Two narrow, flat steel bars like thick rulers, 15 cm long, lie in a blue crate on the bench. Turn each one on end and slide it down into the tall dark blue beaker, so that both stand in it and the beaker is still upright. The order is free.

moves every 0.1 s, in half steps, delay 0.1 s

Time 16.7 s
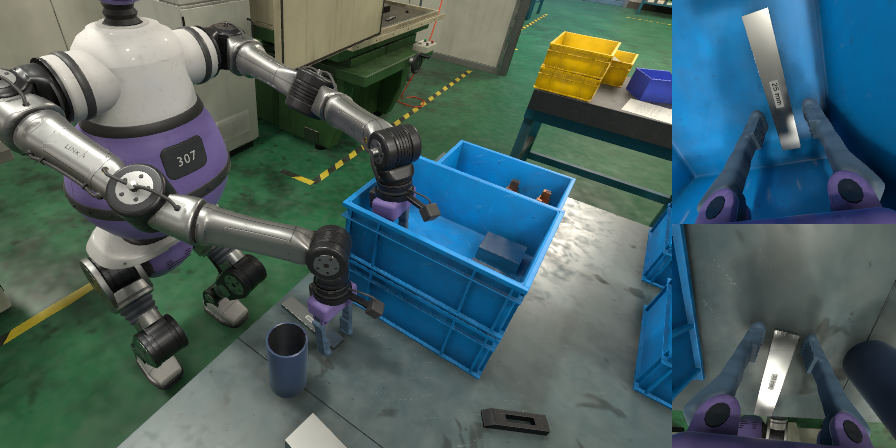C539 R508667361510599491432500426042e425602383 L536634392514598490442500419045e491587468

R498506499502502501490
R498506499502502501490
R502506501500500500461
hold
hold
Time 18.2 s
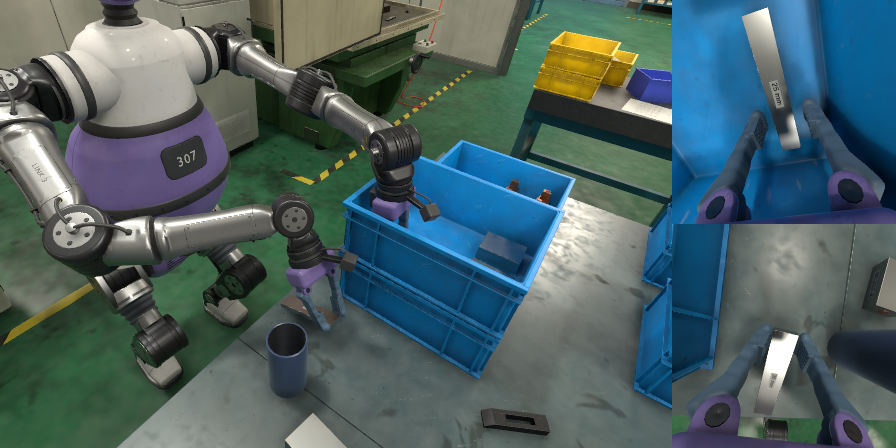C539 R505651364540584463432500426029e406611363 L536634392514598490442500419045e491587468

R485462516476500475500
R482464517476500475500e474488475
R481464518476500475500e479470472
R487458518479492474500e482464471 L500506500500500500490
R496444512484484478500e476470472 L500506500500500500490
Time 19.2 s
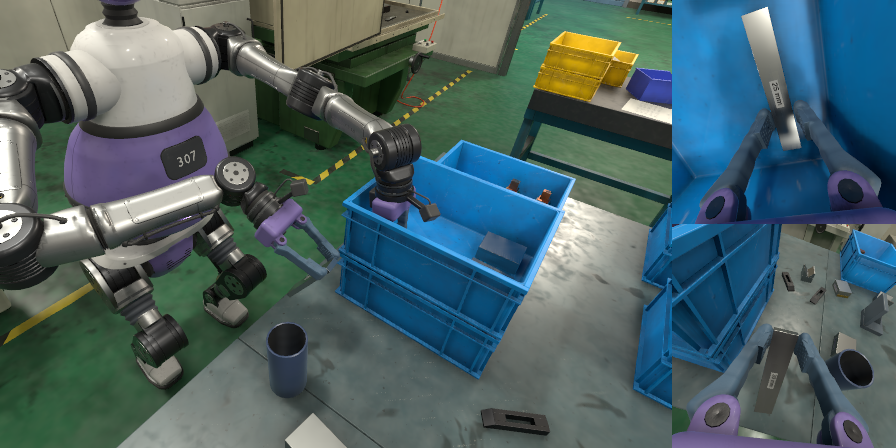C539 R504620370581546463458502409029e391598349 L536634392514598490442500419024e491587468

R518418499495466486500 L500504500
R517420500495466486500 L500492500
R515422496494468485500e470464483 L500472500
R507432488495468484500e462466481 L501442498498500496500
R492446474496470482500e450474480 L500418497
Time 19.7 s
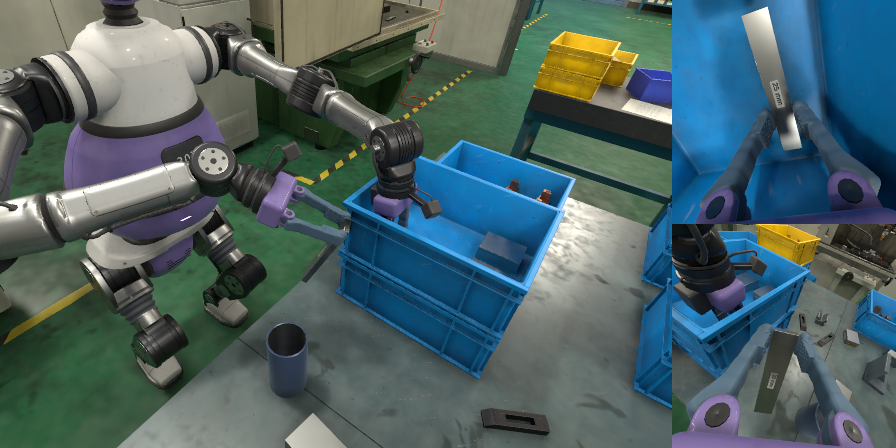C539 R508599369594532489488501401029e383589344 L537629392515598490442500419024e491584468

R475464454497474478500e431486478 L501406498498500496500
R459482429498478473500 L501402496495500496500
R448496413500482473500 L500406497496500495500
R447500410503484472500 L497408498498502496500
R453496422501486476500 L492418497498502496500
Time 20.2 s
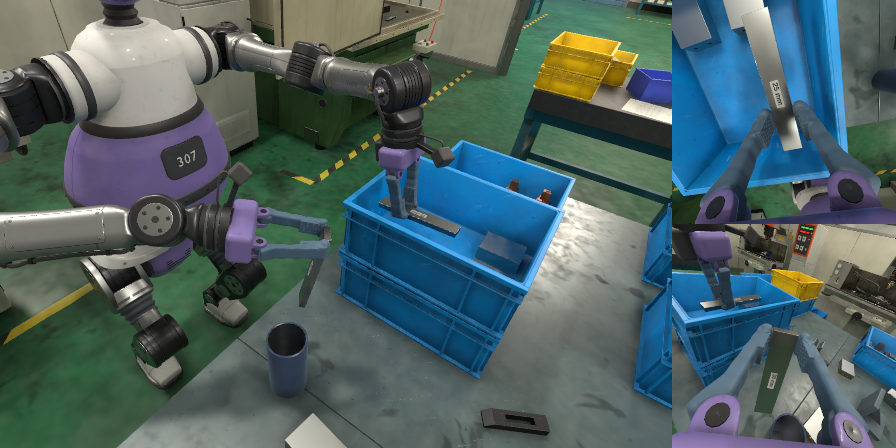C539 R498594349599508509508501400029e363587340 L537603391518598487441500419024e488569466

R463494440500490480500 L491436496
R478496463501496488500 L492462497
R491500486 L494484498500500497500
R498498499500500500500 L500496500
L503500502498500499500
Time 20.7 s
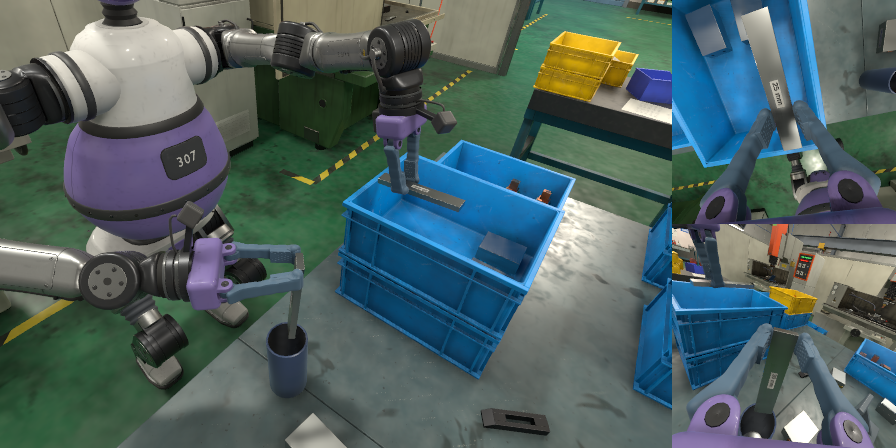C539 R492594340599499513513500401029e358583339 L535594390520597486441501419024e484563464

hold
hold
hold
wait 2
L500496500
hold
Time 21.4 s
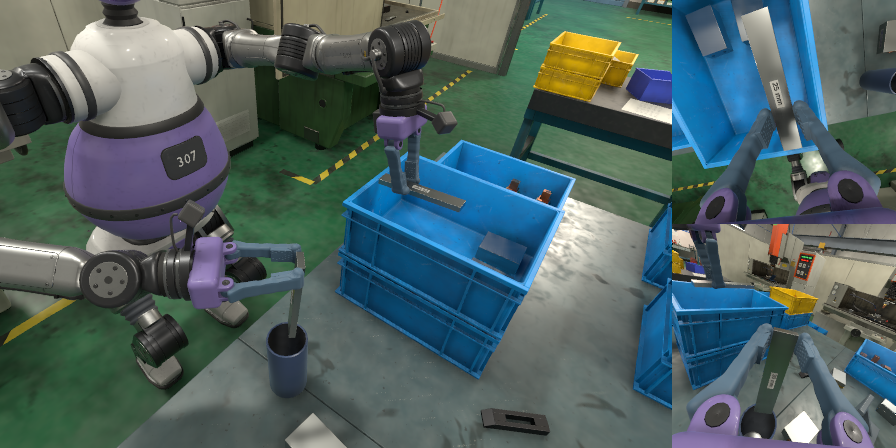C539 R492594340599499513513500401029e358583339 L535594390520597486441500419024e485563464

L499496502
hold
hold
R498508503 L478498493500502500500
R496524502499500502500 L452498484500504500500
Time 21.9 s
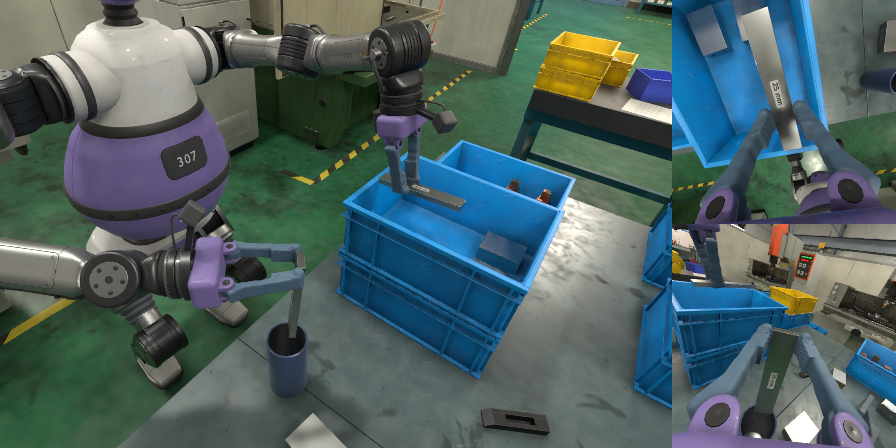C539 R492595341599499513513500401029e358584339 L533594390519597486440500420024e486564465

R496544502e496530502 L424498475500506500500
R496560502500500503500e500538503 L404500471500508503500
R499570502e504546505 L394500468500510503500
R499572502 L394504468502510501500
R499576502 L398518469500508500500
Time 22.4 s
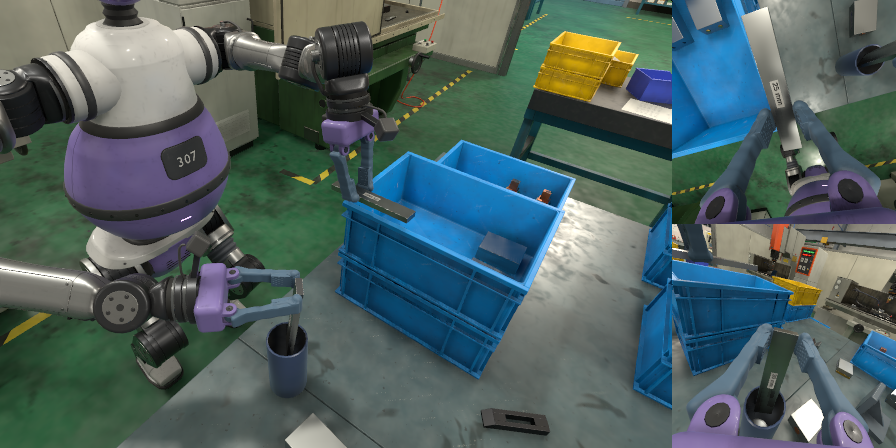C539 R492612341599501513513500401029e359594340 L508595382518597485434501424024e486570464

R499574502 L406538472500506503500
R500574500 L430566480502506504500
R500570500 L457588488
R500550500 L479602494500502503500
R499526502 L494606498
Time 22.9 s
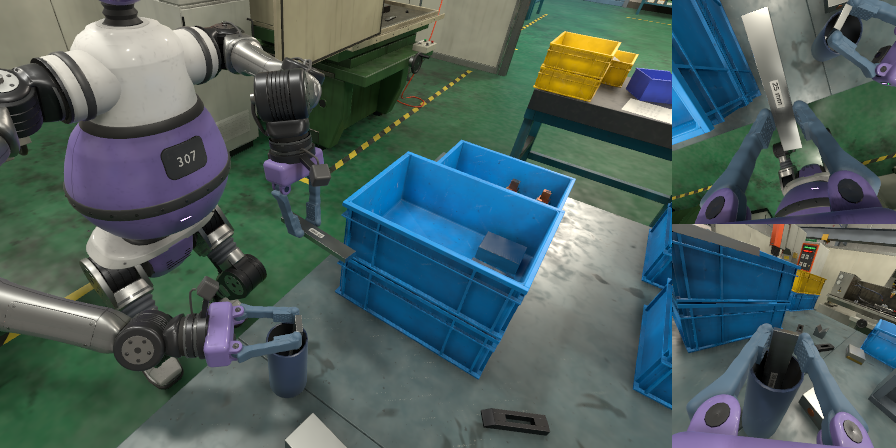C539 R492631341599500513513500401029e362604343 L492615377515598486431500427024e484583462

R499508502 L499606502502500501500
L499606502502500501500
L500608500502500501500
L500608500
L500606500499500502500
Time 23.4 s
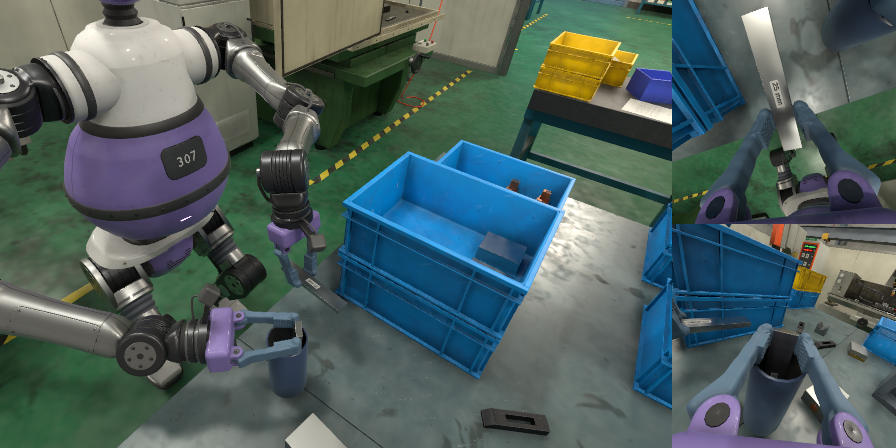C539 R492632341599501513513500401029e362605343 L492646377514598488431501427024e483598463

L499600502
L499582502500500500500
L498558499
L500532500500500500500
L500512500
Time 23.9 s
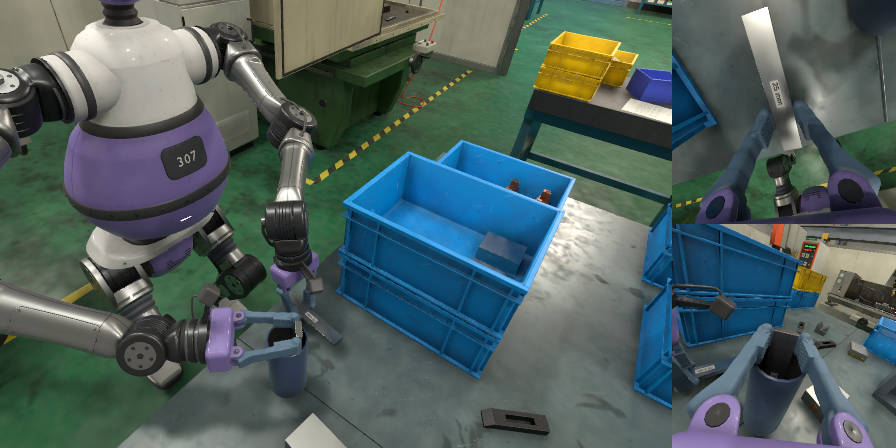C539 R492632341599501513513500401029e362605343 L491666377513599488431500427024e480607463

L500500500
L500498500
hold
hold
R500500500500500500513 L500498500500500500519
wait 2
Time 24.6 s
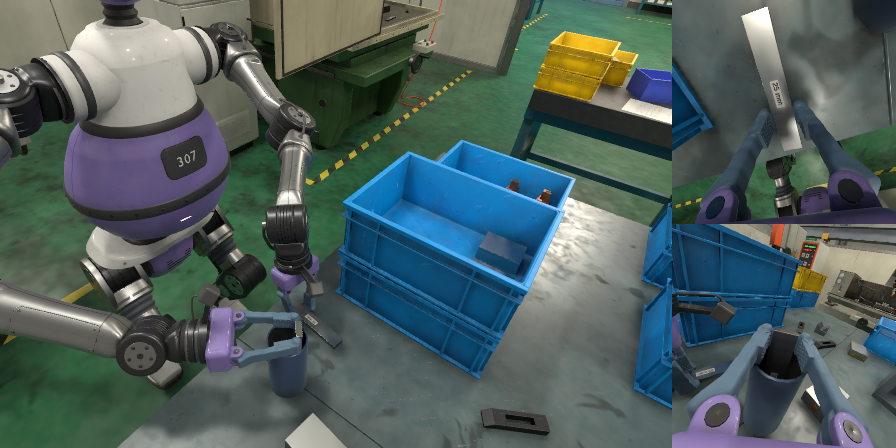C539 R492632341599501513513500401031e362605343 L492667377512599488431500427024e479607463

hold
hold
hold
R500498500 L499498502
R498480499501502506500 L499480502
R496454499503506512504 L496458505498500499503
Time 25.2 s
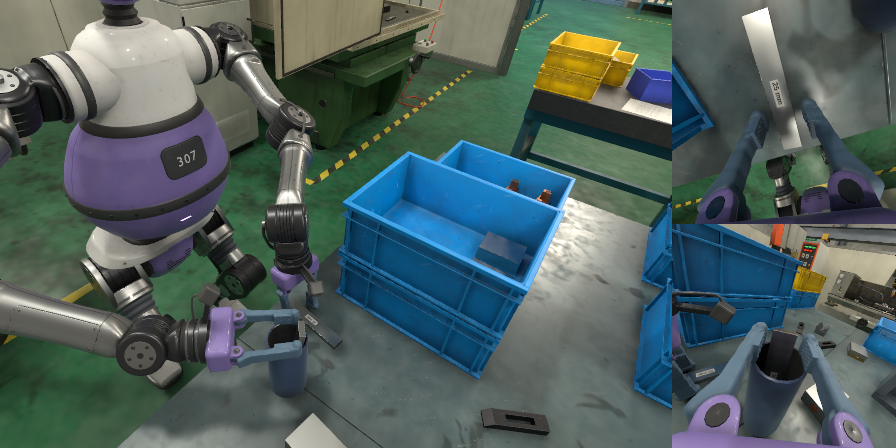C539 R492631341599501513513500401042e361604342 L491666377512599488431500427043e480606463

R493428502506510519500 L487434518495502496500
R495418506508514526505 L479424534493504492509
R507438520510516530500 L476426549488506489500
R518468533510518533500 L473434562485508486506
R524492541510518533500e539496502 L477442573484508485500
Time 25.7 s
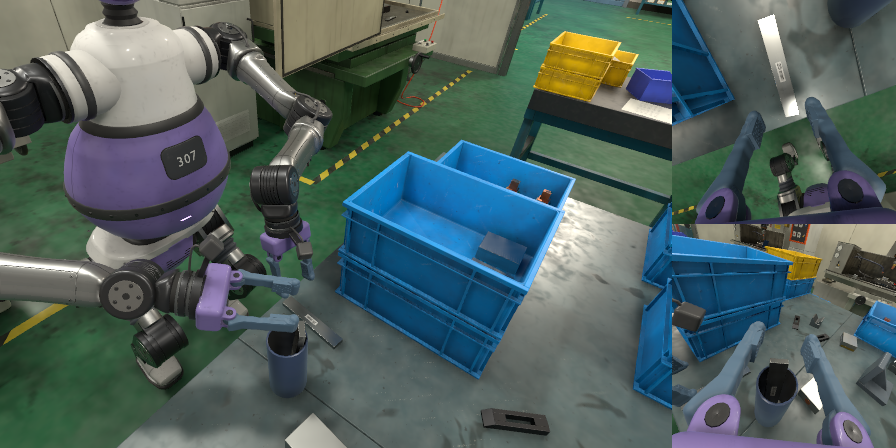C539 R492614344597523502500509400047e359593340 L486647386519596480429500430056e494604476

R528504543510518533500e555492504 L485444576484508485504
R529510544509518532500e567492508 L497448580484506485500
R529516542510518533500e570484510 L509450582484506485500
R527520538510518533500 L520456583485508486500
R524524535510518533500 L529460584485506486505
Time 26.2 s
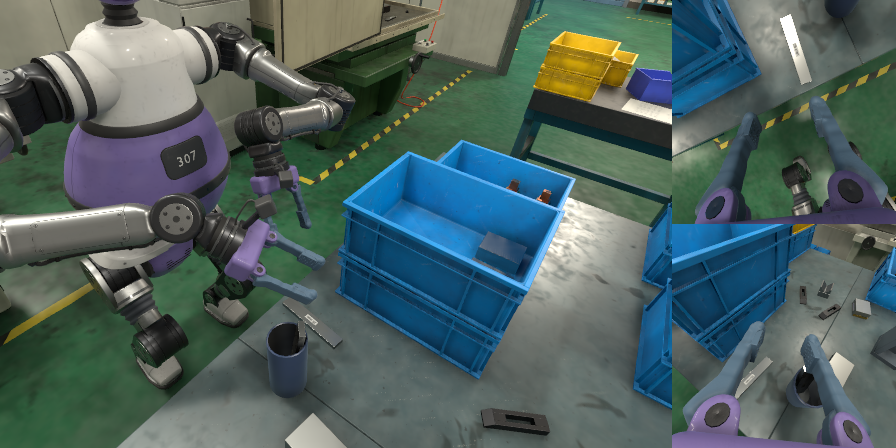C539 R499616355585552490479515403047e377590342 L485632407531587462424499435062e507603498

R520530530510518533500 L536464585485506486500
R519536524509518532500 L537466583485506486500
R516544519509518532500 L539466582484506488500
R514550515510518533500 L538466579484506488503
R511554508510518533500 L531474566488504489500
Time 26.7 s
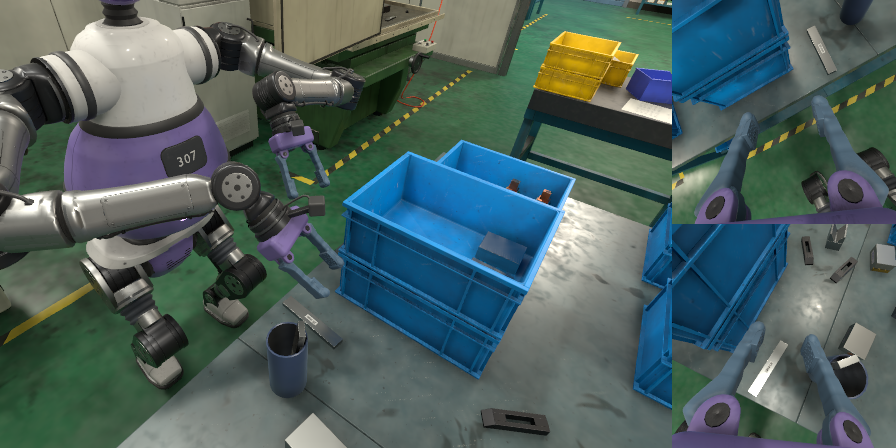C539 R505627363562576483458515410047e395588349 L495622430539575447420499440070e513601529

R508562503510518533500 L522480547493502492500
R504568498510518533500 L512490524497502498500
R504570495509518532500
R505572496509518532500 L500500500500500500500
R505570496510516530500
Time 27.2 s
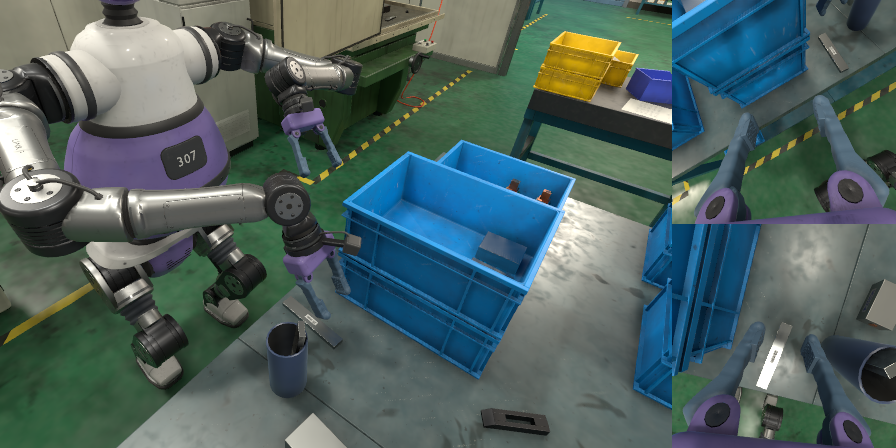C539 R507645363533593483440507420047e411591361 L499618439541571442418500442070e512600540

R502554497508514523500
R501538498505510516500
R500520500503506510500
hold
hold
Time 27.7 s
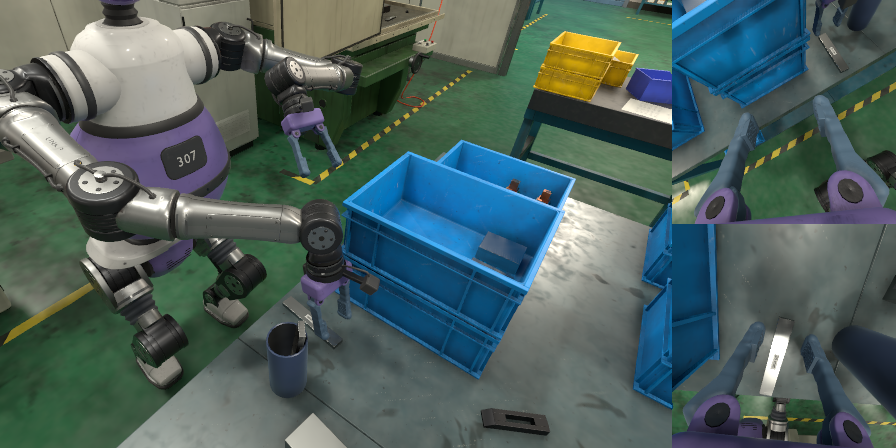C539 R507656362514598487432500427047e419594371 L499618439541571443419500442070e512600539

hold
hold
R501500498 L501502498
hold
R501500498
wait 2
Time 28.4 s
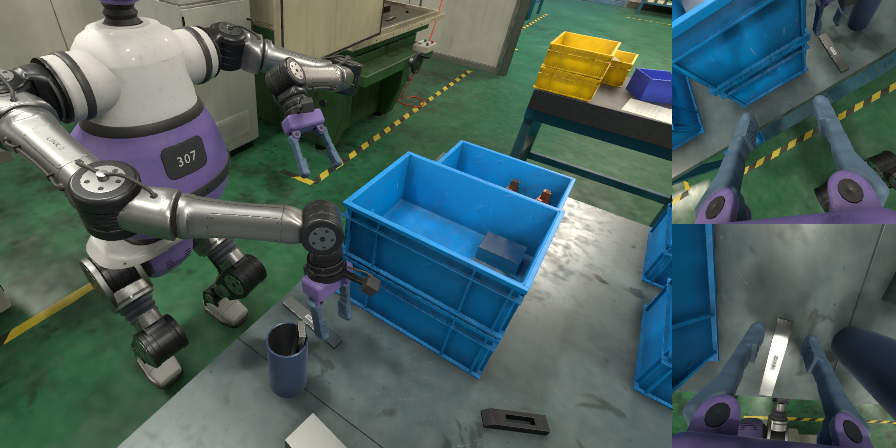C539 R507656362515598487432500427047e419594371 L499619439541571443419500442070e512600539

R501518498503500502500
R504538495505500506500
R506546495507500508500
R505542496505500506500
R501532498
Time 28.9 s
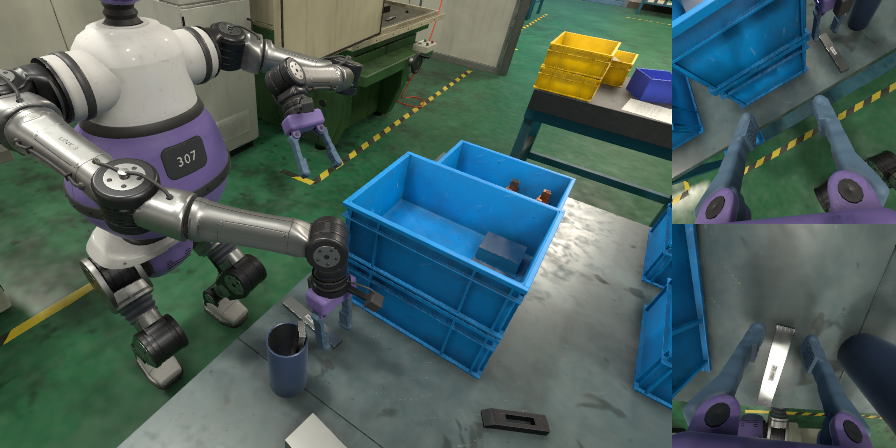C539 R508665361510599491432500427047e425597380 L499619439541571443419500442070e512600539

R501520498
hold
hold
hold
R500504500500502500490
R500504500500502500490
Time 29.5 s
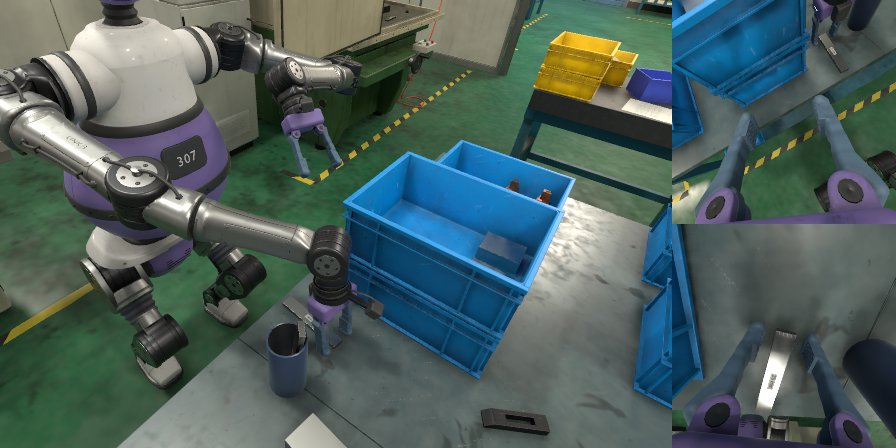C539 R508667361509599491431500427047e426598382 L499619439541571443419500442070e512600539

R500504500500500500460
R500504500500500500460
R500504500500500500476
hold
R500496500498500496500
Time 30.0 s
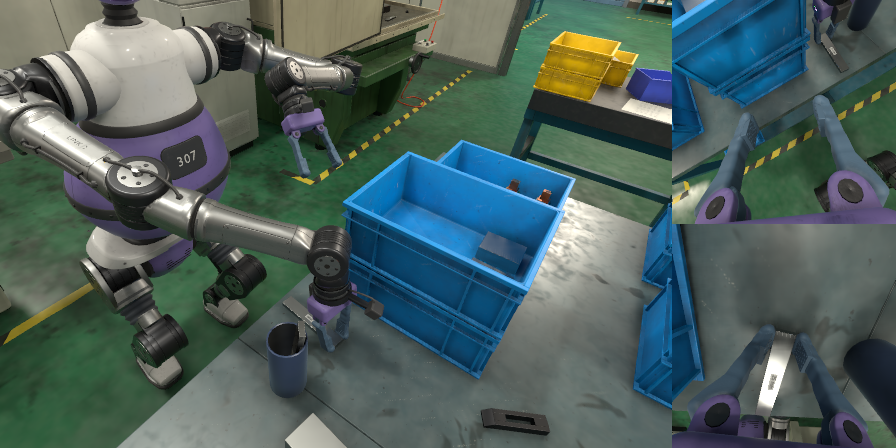C539 R508667361509599491431500427024e426598382 L499619439541571443419500442070e512600539

R500484500492498491500
R497468500485498484500
R495456504480500477500
R492450507478500476500
R490452510476500475500
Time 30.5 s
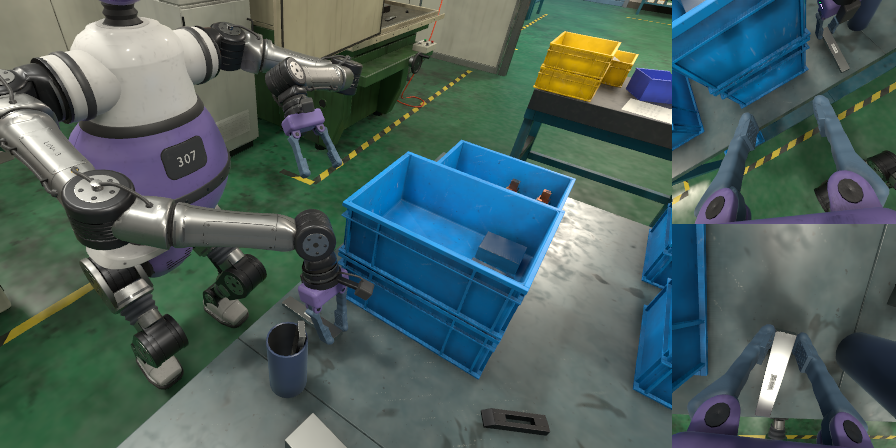C539 R507658362526594476432500427024e414595365 L499619439541571442419500442070e512600539

R488456513476500475500
R486458515476500475500
R485460516476500475500
R482460517476500475500
R481462518475500474500
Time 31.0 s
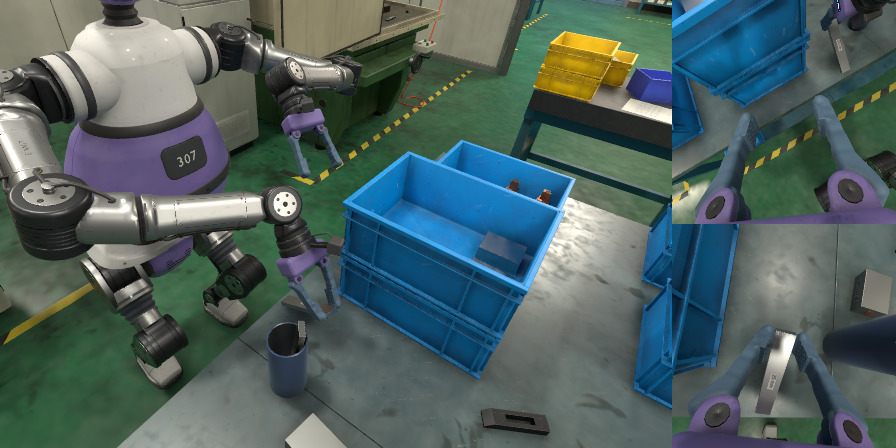C539 R503647366548576455432500427024e405591357 L499619439541571443419500442070e512600539

R480462520475498474500
R486454519478492476500e485482486
R496436512484484478500
R507422508489476482500
R512414504492470487500
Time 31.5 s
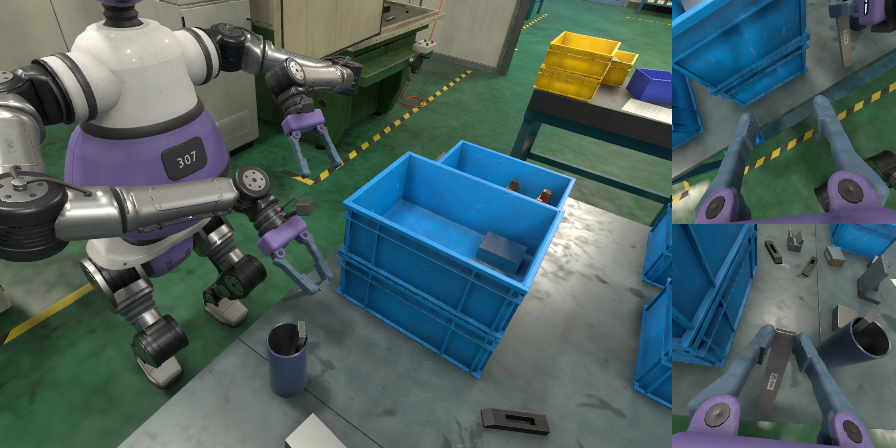C539 R501632370569553451441501419024e399586351 L499619439541571443419500442070e512600539

R515412504494466488500
R518410503495464486500e460462477
R518412503495466486500e463460482
R516410505494466488500e462458484
R513414502494466488500e462464487
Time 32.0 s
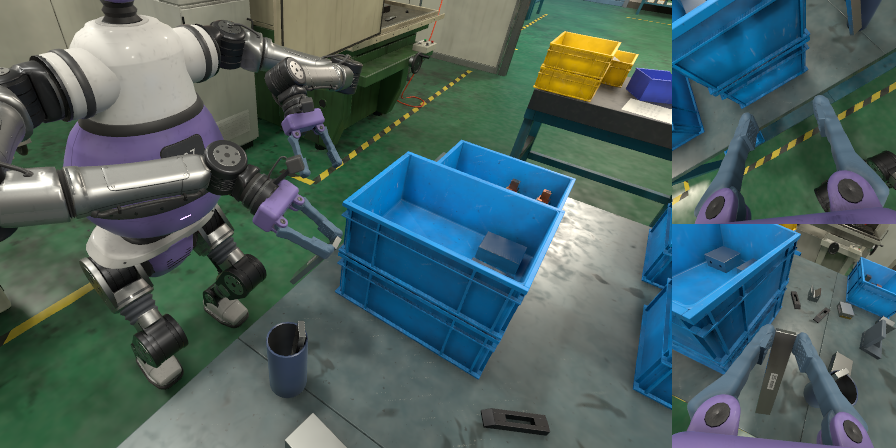C539 R505608371587542473470502405024e388576346 L499619439541571443419500442070e512600539

R511414498495466486500e460466487
R501426486495468484500e455476486
R487446468497470480500e439490482
R469472444498474479500e426508479
R454492425498478476500e414538478
